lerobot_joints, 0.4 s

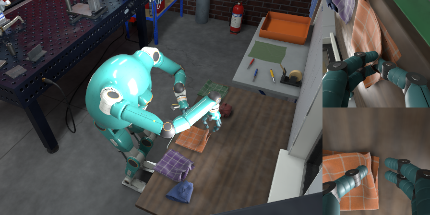R joints 98 23 -50 71 67 -104 61, 562 17 847, 1 1 -100, 100 0 1, 26, tips 0 -22 146, 12 21 147, -12 21 147. L joints 40 46 -37 138 28 -56 20, 419 16 814, 52 -67 -53, -30 44 -85, 0, tips 0 5 143, 12 -5 145, -12 -5 145. Torso joints 396. Base. Camera 800 -1060 2078, -33 63 -70, 91 42 -4
{"right_j1.pos": 98.0, "right_j2.pos": 22.9, "right_j3.pos": -50.0, "right_j4.pos": 70.6, "right_j5.pos": 66.9, "right_j6.pos": -104.1, "right_j7.pos": 61.4, "right_grip.pos": 20, "right_thumb_x.pos": 0.0, "right_thumb_y.pos": -22.0, "right_thumb_z.pos": 145.7, "right_index_x.pos": 11.5, "right_index_y.pos": 21.0, "right_index_z.pos": 146.6, "right_middle_x.pos": -11.5, "right_middle_y.pos": 20.8, "right_middle_z.pos": 146.7, "left_j1.pos": 39.6, "left_j2.pos": 45.7, "left_j3.pos": -37.1, "left_j4.pos": 137.9, "left_j5.pos": 27.7, "left_j6.pos": -56.3, "left_j7.pos": 19.8, "left_grip.pos": 0, "left_thumb_x.pos": 0.0, "left_thumb_y.pos": 4.5, "left_thumb_z.pos": 143.0, "left_index_x.pos": 11.5, "left_index_y.pos": -5.0, "left_index_z.pos": 145.2, "left_middle_x.pos": -11.5, "left_middle_y.pos": -4.9, "left_middle_z.pos": 145.0, "t1.pos": 395.7, "forward.pos": 0.0, "left.pos": 0.0, "turn_left.pos": 0.0}

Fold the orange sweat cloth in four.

{"right_j1.pos": 99.7, "right_j2.pos": 23.8, "right_j3.pos": -51.6, "right_j4.pos": 70.7, "right_j5.pos": 69.4, "right_j6.pos": -103.7, "right_j7.pos": 62.1, "right_grip.pos": 21, "right_thumb_x.pos": 0.0, "right_thumb_y.pos": -21.9, "right_thumb_z.pos": 145.7, "right_index_x.pos": 11.5, "right_index_y.pos": 20.7, "right_index_z.pos": 146.6, "right_middle_x.pos": -11.5, "right_middle_y.pos": 20.1, "right_middle_z.pos": 146.6, "left_j1.pos": 39.7, "left_j2.pos": 45.7, "left_j3.pos": -37.0, "left_j4.pos": 138.0, "left_j5.pos": 27.8, "left_j6.pos": -56.4, "left_j7.pos": 19.8, "left_grip.pos": 0, "left_thumb_x.pos": 0.0, "left_thumb_y.pos": -12.9, "left_thumb_z.pos": 132.9, "left_index_x.pos": 11.5, "left_index_y.pos": 9.7, "left_index_z.pos": 137.9, "left_middle_x.pos": -11.5, "left_middle_y.pos": 10.1, "left_middle_z.pos": 137.1, "t1.pos": 395.4, "forward.pos": 0.0, "left.pos": 0.0, "turn_left.pos": 0.0}
